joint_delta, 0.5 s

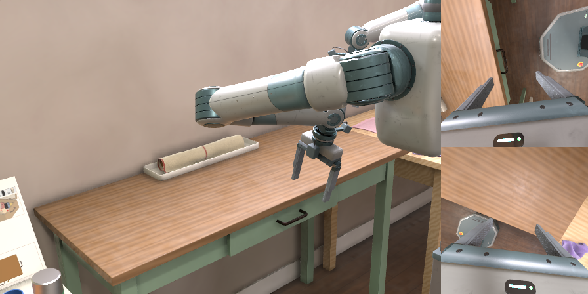R joints 112 58 -123 118 89 -69 43, 541 -338 1078, 8 0 -100, 25 -97 2, 119. L joints 75 18 -110 136 49 -92 32, 389 42 938, 26 0 -97, -97 1 -26, 120. Torso joints 847. Base. Camera -589 1182 1622, 73 -59 -34, -64 -77 -4

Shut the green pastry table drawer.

done
